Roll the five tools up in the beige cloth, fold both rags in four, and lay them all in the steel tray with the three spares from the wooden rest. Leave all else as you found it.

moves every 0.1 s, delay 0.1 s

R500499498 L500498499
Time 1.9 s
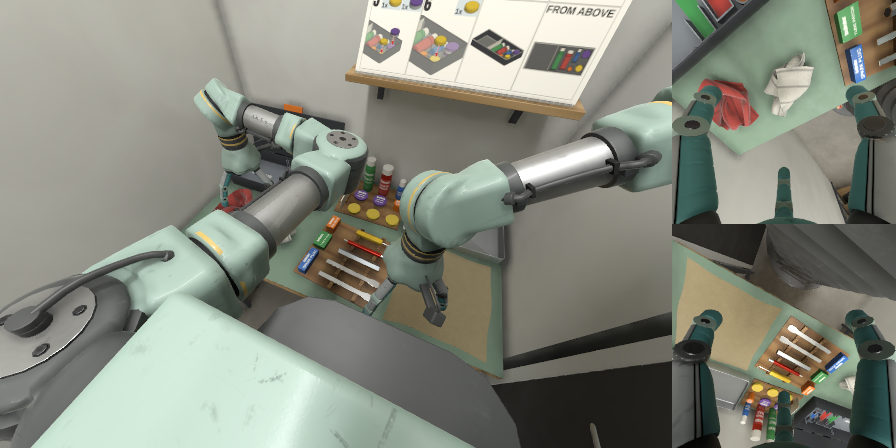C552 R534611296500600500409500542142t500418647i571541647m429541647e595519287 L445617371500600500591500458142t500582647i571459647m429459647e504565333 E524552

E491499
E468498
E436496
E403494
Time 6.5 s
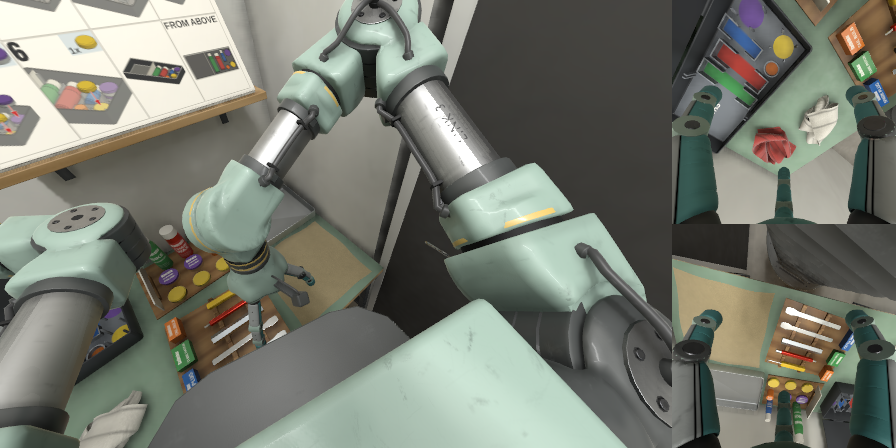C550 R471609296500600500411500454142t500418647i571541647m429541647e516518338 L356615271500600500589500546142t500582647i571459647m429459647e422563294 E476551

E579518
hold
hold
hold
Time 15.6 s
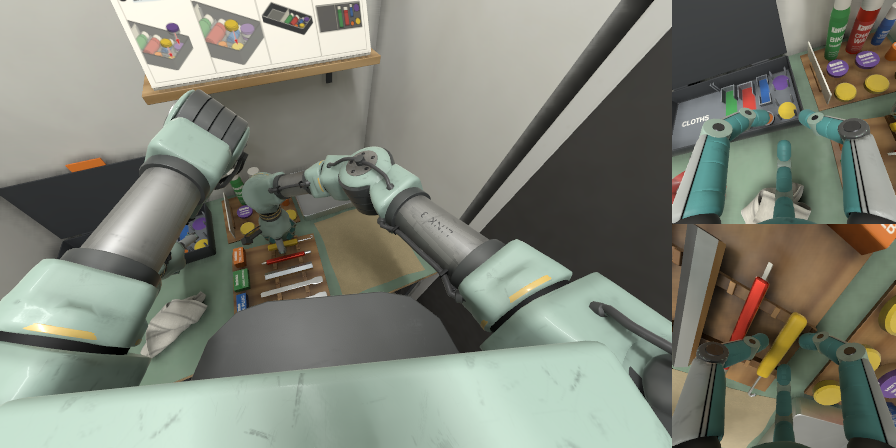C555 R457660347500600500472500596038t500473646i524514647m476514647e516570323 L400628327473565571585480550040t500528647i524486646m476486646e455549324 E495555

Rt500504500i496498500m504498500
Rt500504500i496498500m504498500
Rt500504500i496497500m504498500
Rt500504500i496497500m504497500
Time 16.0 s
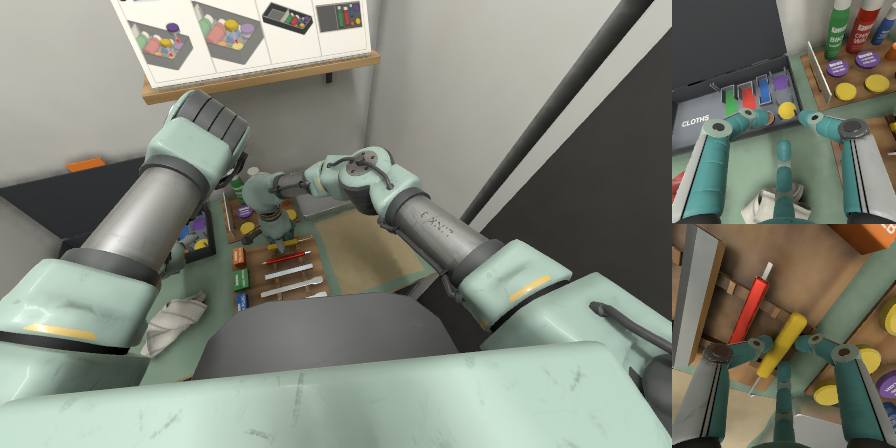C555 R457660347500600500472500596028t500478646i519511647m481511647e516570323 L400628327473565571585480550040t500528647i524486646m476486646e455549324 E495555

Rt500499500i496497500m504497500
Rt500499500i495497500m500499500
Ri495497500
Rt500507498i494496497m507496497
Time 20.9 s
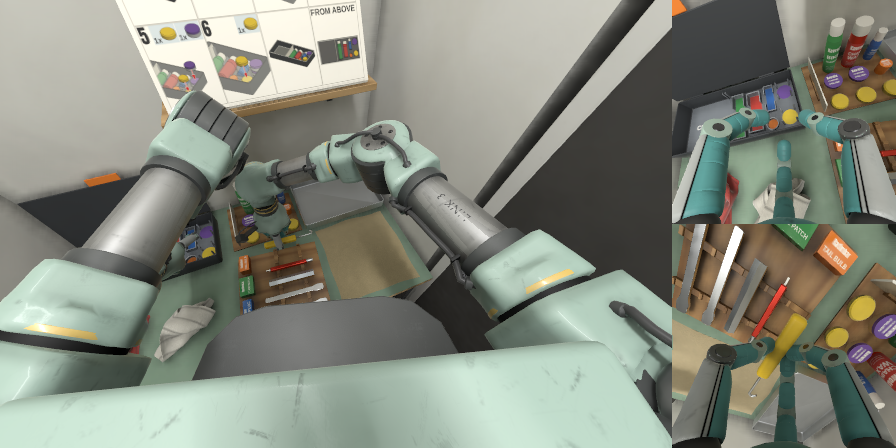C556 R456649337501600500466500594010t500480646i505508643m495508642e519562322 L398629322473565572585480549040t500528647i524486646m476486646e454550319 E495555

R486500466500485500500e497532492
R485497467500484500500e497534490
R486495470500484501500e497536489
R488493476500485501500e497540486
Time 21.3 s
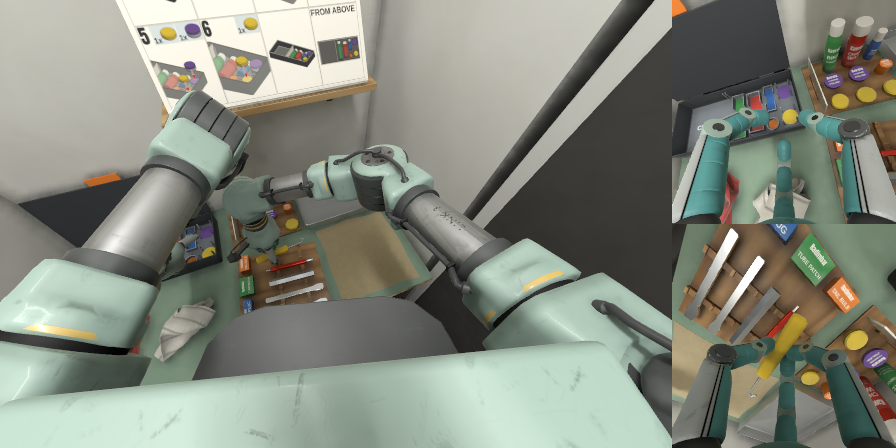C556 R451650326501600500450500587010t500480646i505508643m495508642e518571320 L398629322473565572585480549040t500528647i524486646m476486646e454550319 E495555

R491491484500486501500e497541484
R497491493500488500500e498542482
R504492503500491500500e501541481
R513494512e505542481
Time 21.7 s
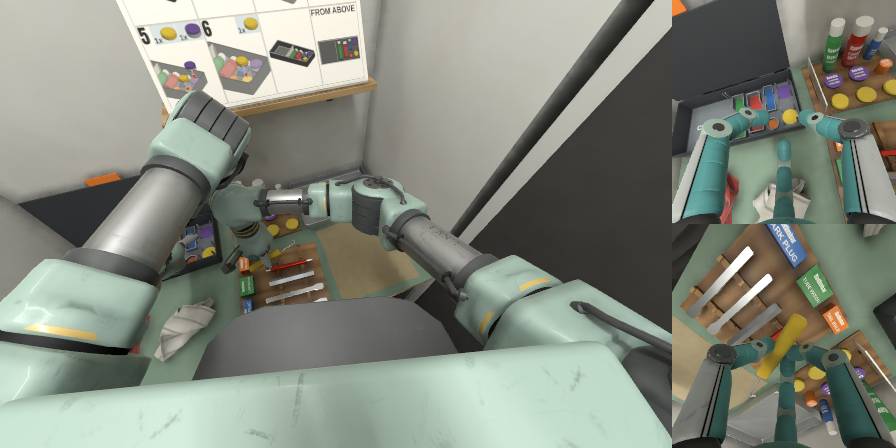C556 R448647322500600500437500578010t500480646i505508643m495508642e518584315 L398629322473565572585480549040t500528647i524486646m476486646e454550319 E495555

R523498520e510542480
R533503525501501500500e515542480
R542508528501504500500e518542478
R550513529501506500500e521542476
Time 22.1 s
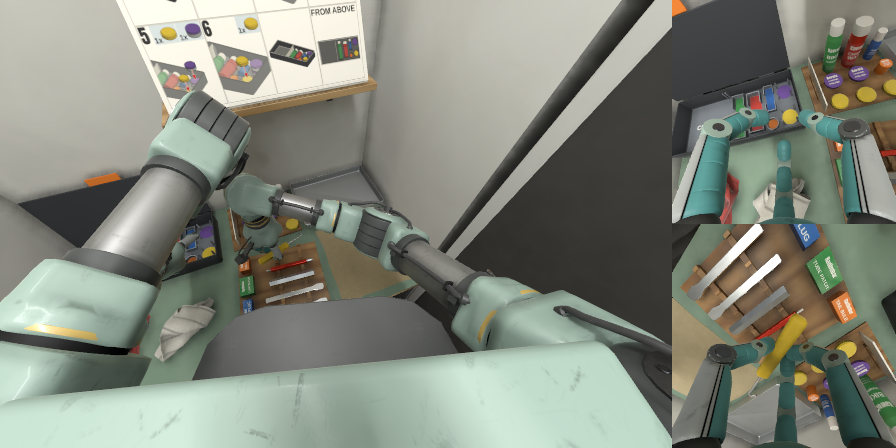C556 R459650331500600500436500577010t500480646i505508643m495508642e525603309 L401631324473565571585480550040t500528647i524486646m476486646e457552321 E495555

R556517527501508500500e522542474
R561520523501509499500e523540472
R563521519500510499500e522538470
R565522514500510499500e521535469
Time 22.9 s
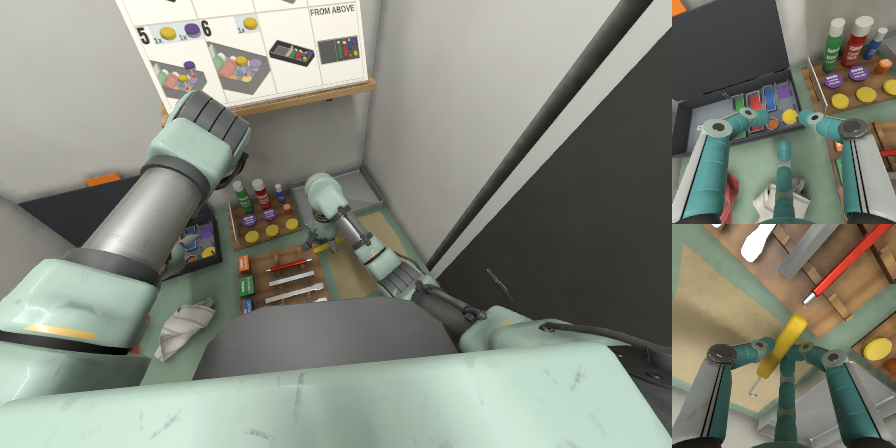C556 R493661341499600500452500587010t500480646i505508643m495508642e535623290 L398629322473565572585480549040t500528647i524486646m476486646e454550319 E495555

R559519495500508499500e520519474
R554517493500507500500e519516477
R547514492500506500500e518513479
R540511492500506500500e516509484
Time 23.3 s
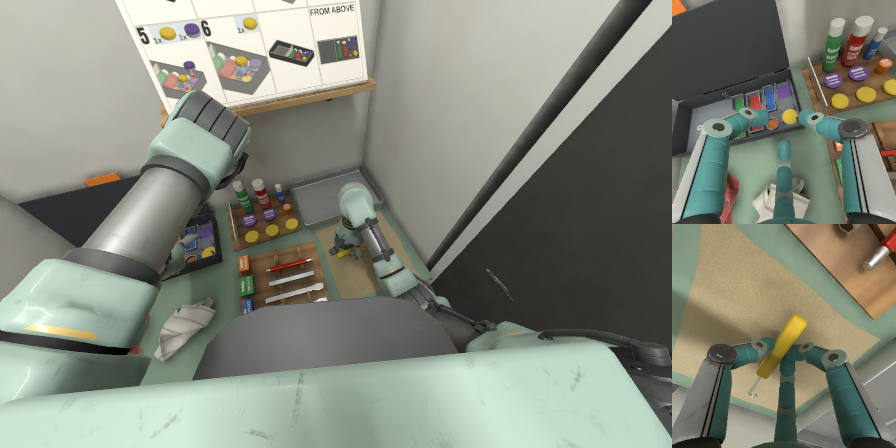C556 R512668339499600500460500591010t500480646i505508643m495508642e541630280 L398629322473565572585480549040t500528647i524486646m476486646e454550320 E495555

R530507493e512506488
R519504495500503499500
hold
hold
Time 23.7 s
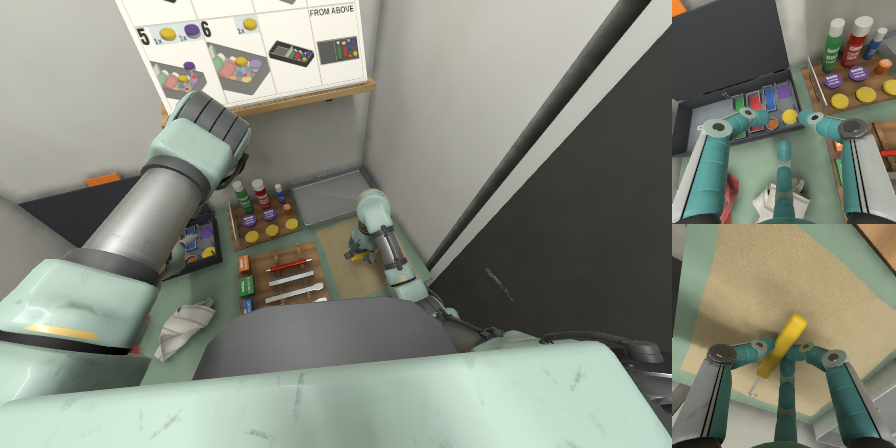C556 R521671338500600500464500593010t500480646i505508643m495508642e546633275 L398629322473565572585480549040t500528647i524486646m476486646e453550320 E495555

hold
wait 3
R499498498
hold
hold
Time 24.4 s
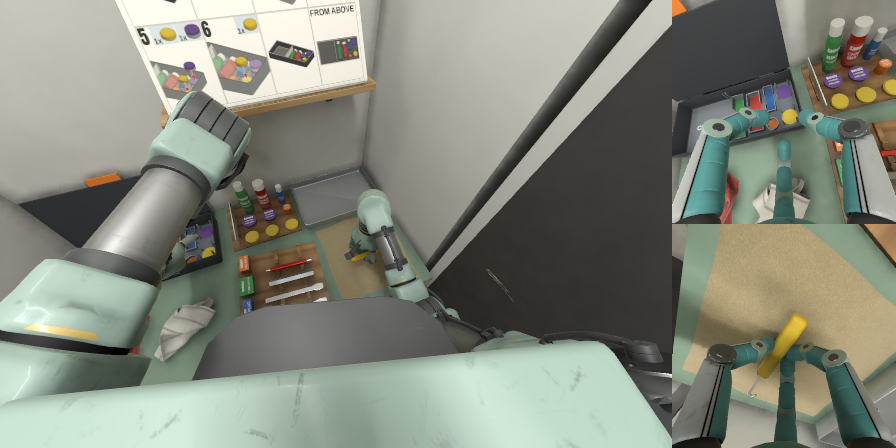C556 R522671338500600500464501593010t500480646i505508643m495508642e546633275 L398629322473565572585480549040t500528647i524486646m476486646e454550320 E495555

hold
R500499499
R500504499
R501510499
R501514499
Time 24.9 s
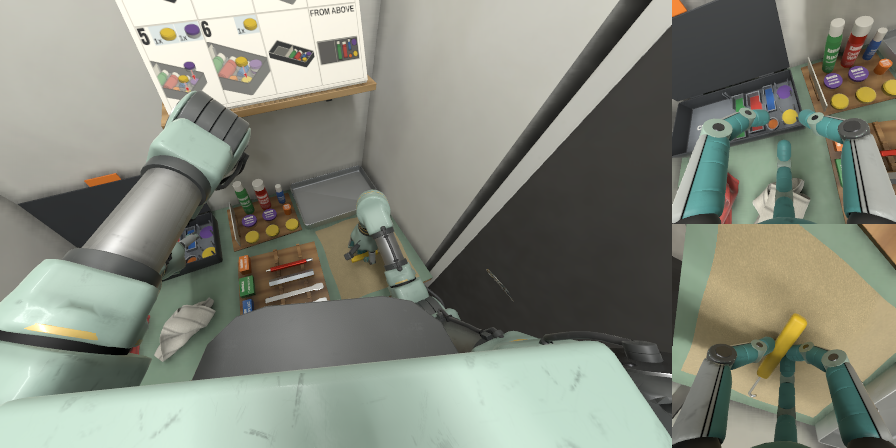C556 R521673338500600499464501593010t500480646i505508643m495508642e547633275 L398629322473565572585480549040t500528647i524486646m476486646e454550320 E495555

R501515499
R501512499
R500508499
R500505499
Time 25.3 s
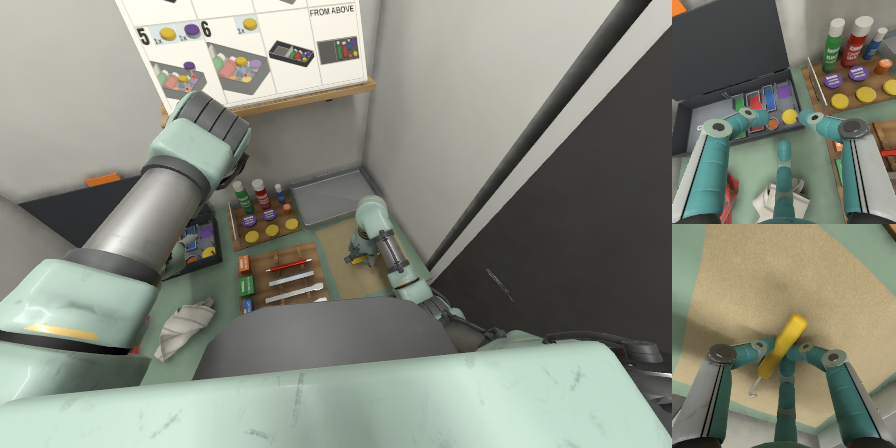C556 R521677338500600499464501593010t500480646i505508643m495508642e550633275 L398629322473565572585480549040t500528647i524486646m476486646e454550320 E495555

R500504499
hold
hold
hold
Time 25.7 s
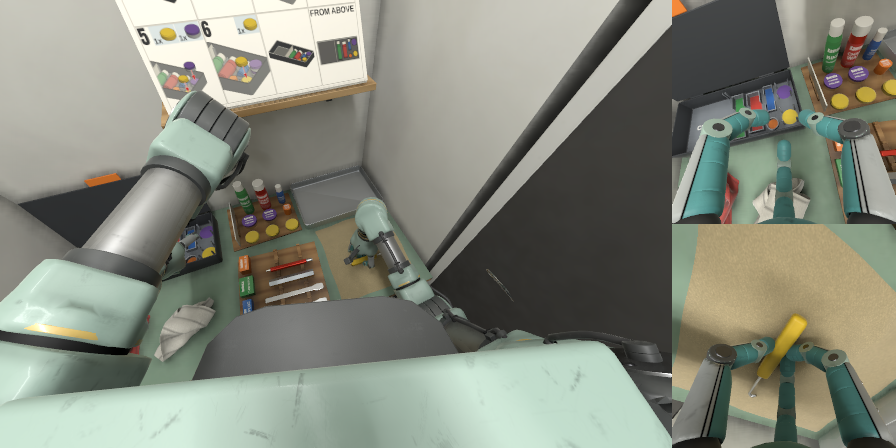C556 R521679338500600499464501593010t500480646i505508643m495508642e550633275 L398629322473565572585480549040t500528647i524486646m476486646e454550320 E495555

hold
Rt500514493i488490491m512490491
Rt500499500i499500500m501500500
Rt500499500i501501500m499501500
Rt500498500i502501500m498501500
Rt500497500i503502500m497502500
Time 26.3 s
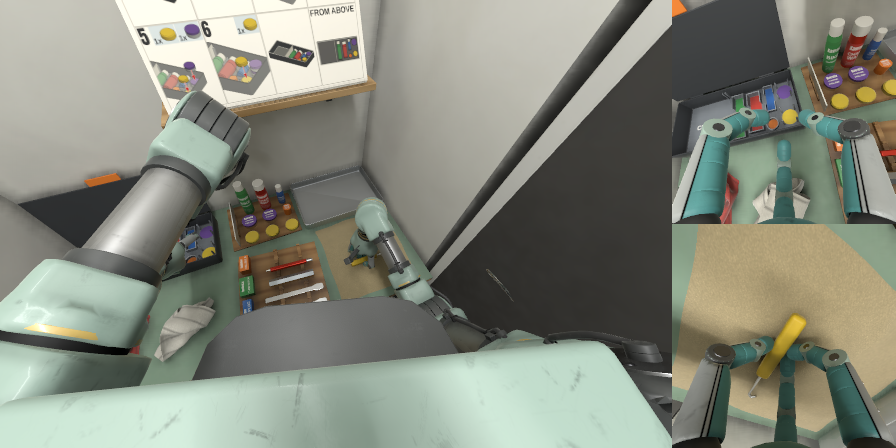C556 R521679338500600500464501593013t500478646i507509644m494509643e550633275 L398629322473565572585480549040t500528647i524486646m476486646e454550320 E495555

Rt500492500i511505501m489505501
Rt500490500i515505502m485505503
Rt500494500i514504502m486504503
Rt500499500i510502502m490502502
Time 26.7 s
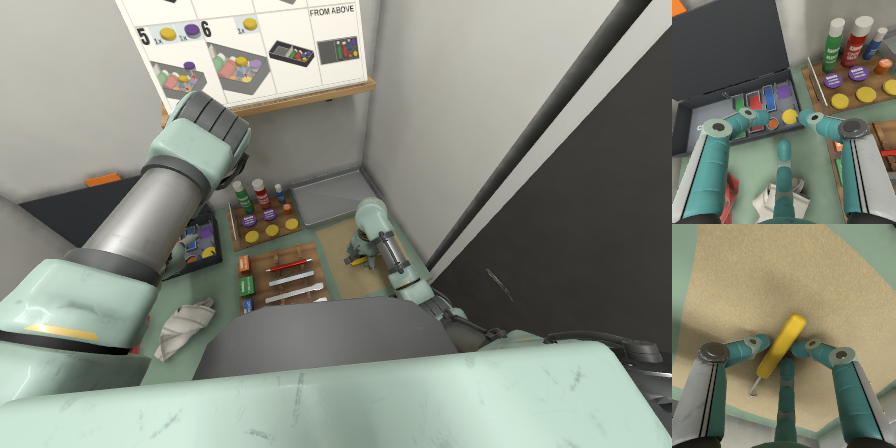C556 R521679338500600500464501593034t500469646i518513645m483513645e550633275 L398629322473565572585480549040t500528647i524486646m476486646e454550320 E495555

Rt500502500m494501501
Ri503501501
hold
hold
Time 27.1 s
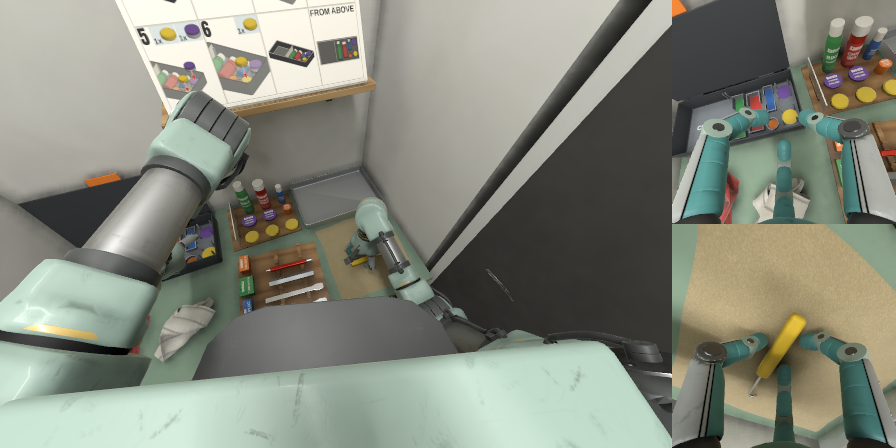C556 R521679338500600500464501593042t500470647i525515646m475515646e550633275 L398629322473565572585480549040t500528647i524486646m476486646e454550320 E495555

Ri501500500e508498505
Re519495511
Re529492516
Re534488520
Re535485522
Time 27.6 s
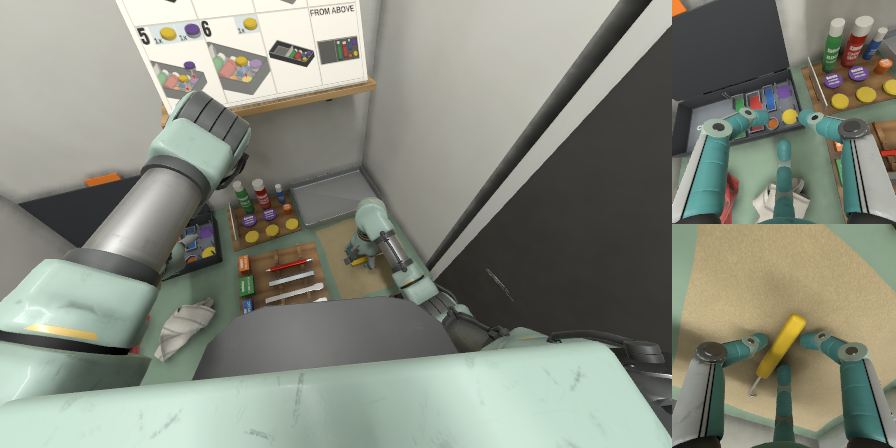C556 R521679338500600500464500593043t500470647i526515646m475515646e555632277 L398629323473565572585480549040t500528647i524486646m476486646e454550320 E495555

Re534482523
Re532480524
Re529479525
Re527477525
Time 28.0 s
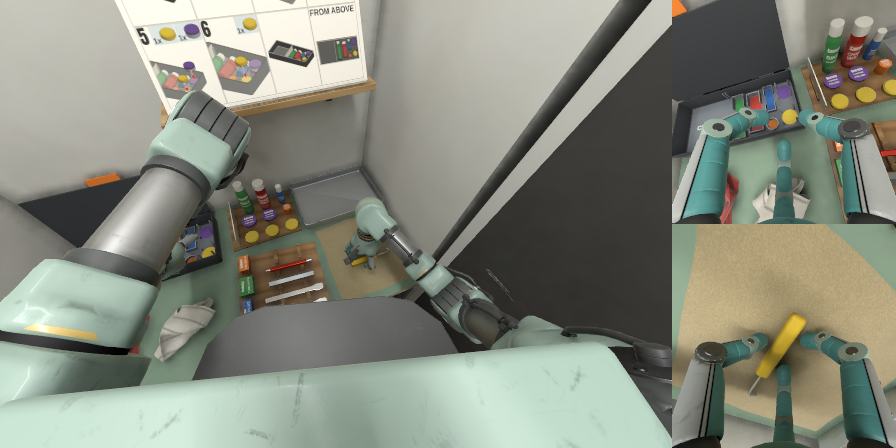C556 R521679338500600500464500593043t500470647i526515646m475515646e566627284 L398629322473565572585480549040t500528647i524486646m476486646e453550320 E495555

R500497498t500498500i502501500m497501500e523477524
R501490498e518480520
R500483498
R500499499
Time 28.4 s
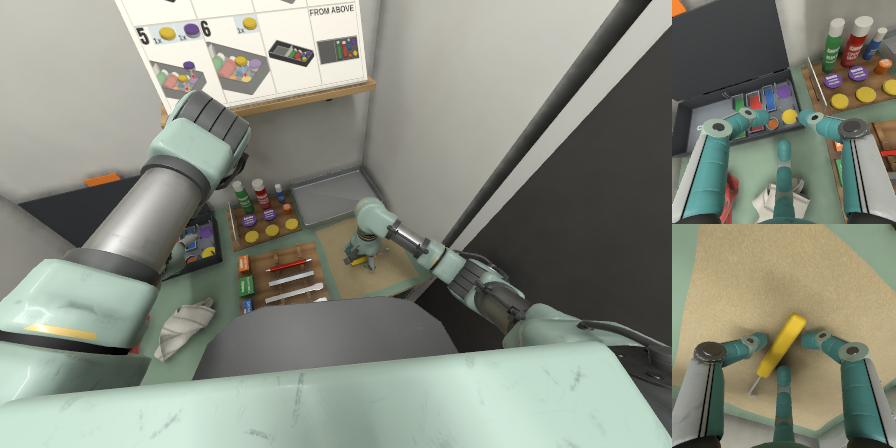C556 R521678337500600500464500593046t500469647i527516646m473515646e574620291 L398629322473565572585480549040t500528647i524486646m476486646e453550319 E495555

hold
hold
R500498499
R500498499
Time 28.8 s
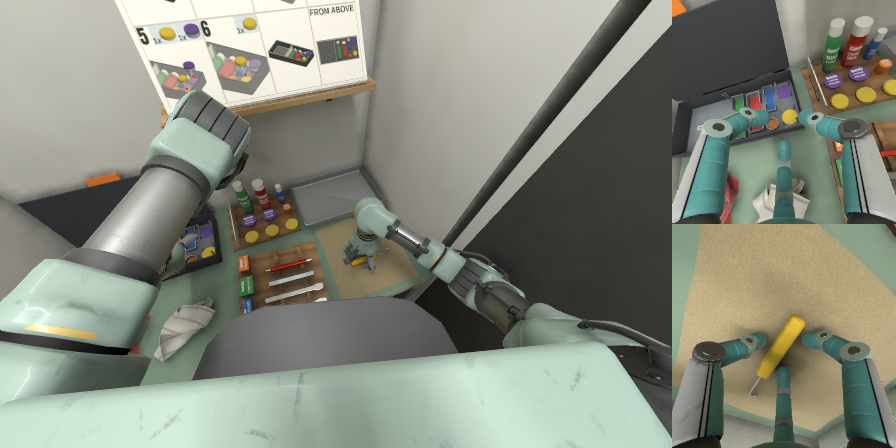C556 R521678337500600500464500593048t500468647i528516647m472516646e574621291 L398629323473565572585480549040t500528647i524486646m476486646e453550319 E495555

hold
R496495497
R489491495
R483487493
R480485492501499500500
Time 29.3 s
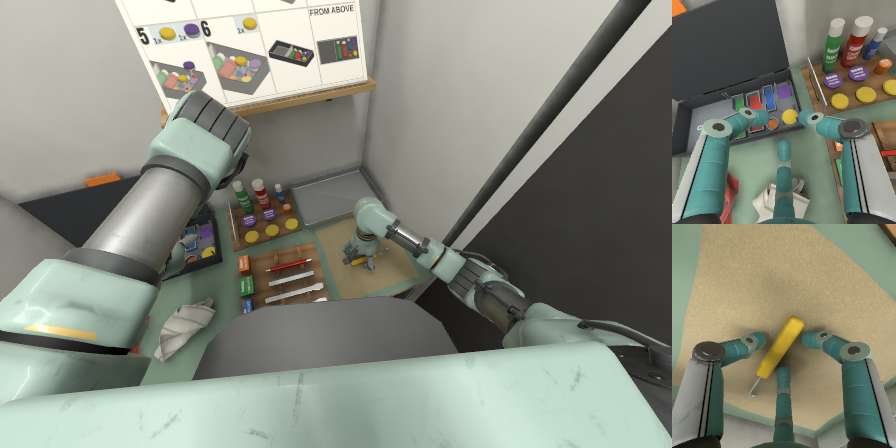C556 R519677337500600500464500593048t500468647i528516647m472516646e573620292 L398629322473565572585480549040t500528647i524486646m476486646e453550320 E495555

R477483491
R475482489
R473481488
R472481488
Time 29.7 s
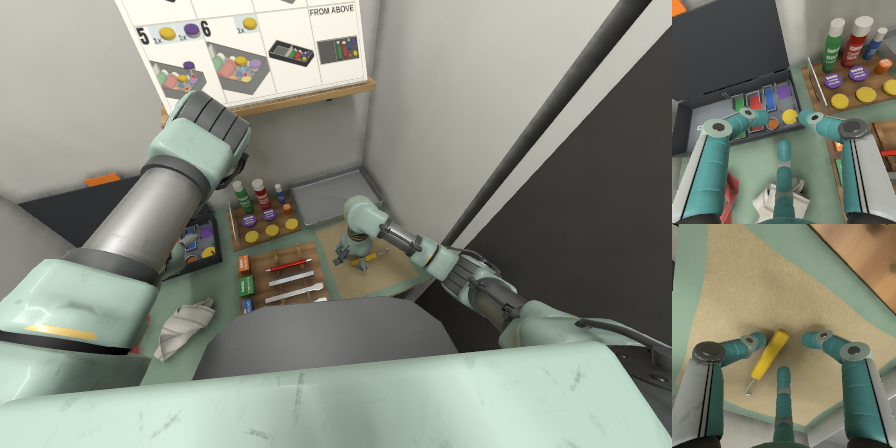C556 R513672334500600500464500593048t500468647i528516647m472516646e570620293 L398629322473565572585480549040t500528647i524486646m476486646e453550319 E495555

R478484491
R487490494
hold
hold
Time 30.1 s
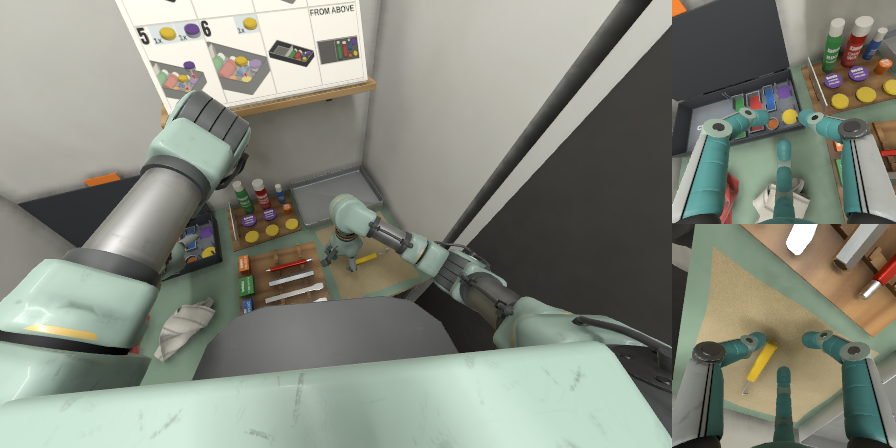C556 R505668331500600501464500593048t500468647i528516647m472516646e565619296 L398629322473565572585480549040t500528647i524486646m476486646e454550320 E495555

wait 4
R501499500
hold
hold
hold
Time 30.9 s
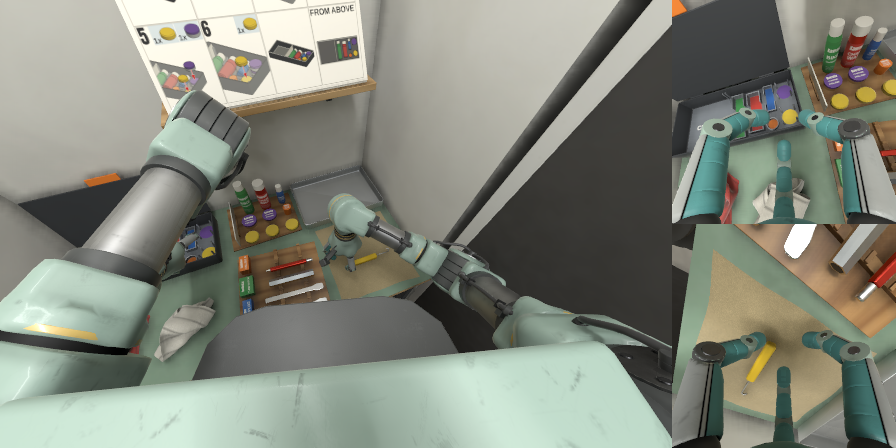C556 R505667331500600500464500593048t500468647i528516647m472516646e565619296 L398629322473565572585480549040t500528647i524486646m476486646e454550319 E495555

hold
B498505495
B493516485
B488529473
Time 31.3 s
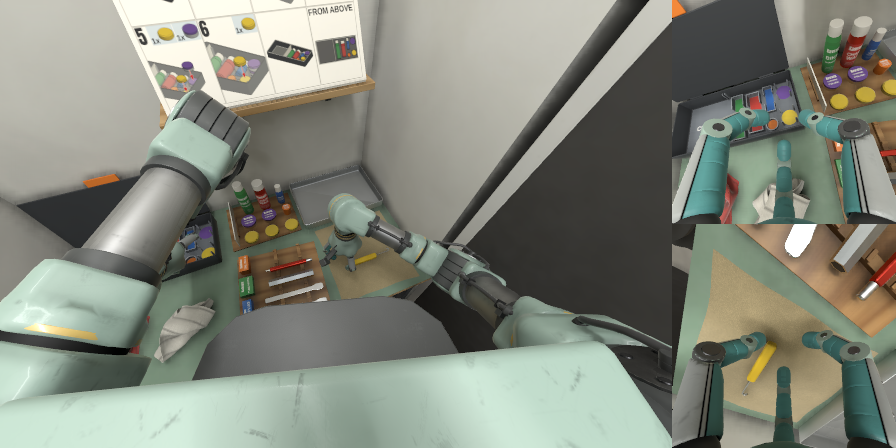C556 R505668331500600500465500594048t500468647i528516647m472516646e564619294 L398629323474565572586481548040t500528647i524486646m476486646e452550319 E495555

B483541463
B480550455
B478554451
B479554452
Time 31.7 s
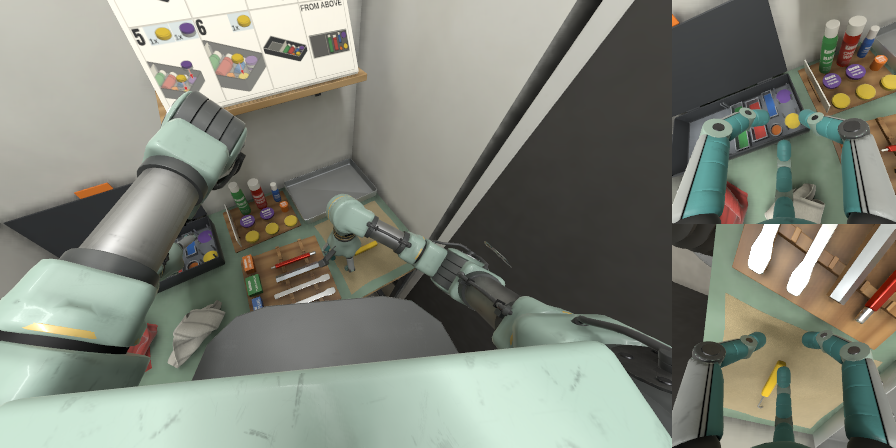C555 R502665332500600500466500594048t500468647i528516647m472516646e563617299 L395627325475565572586480548040t500528647i524486646m476486646e450548322 E495555

B481549456
B484539464
B489527475
B495513487
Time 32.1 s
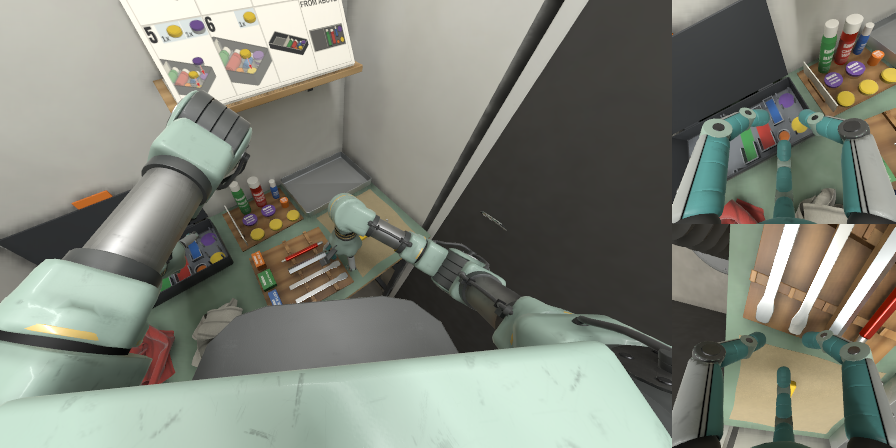C555 R506667331501600501464500593048t500468647i528516647m472516646e568618298 L399629323474565572585480549040t500528647i524486646m476486646e457550321 E495555

R503501503 L504499503
B504494506
B504493507
hold
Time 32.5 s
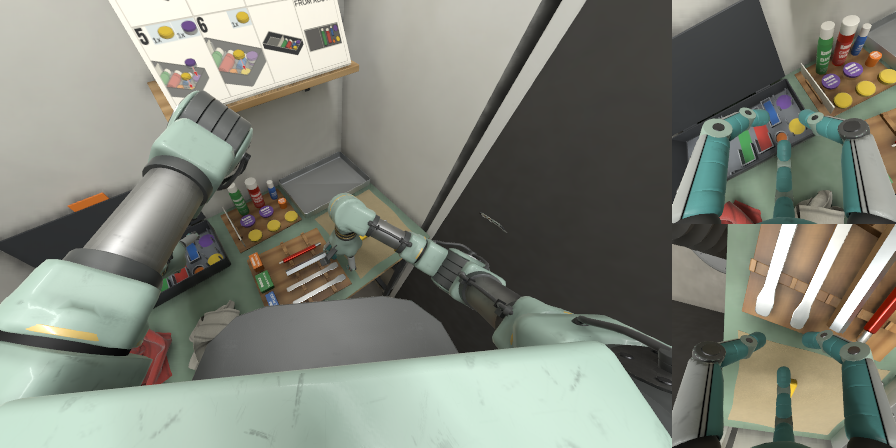C556 R504669337500600500462500593048t500468647i528516647m472516646e564620301 L397630326472565571584481551040t500528647i524486646m476486646e453551323 E495555

R499497496
hold
hold
hold
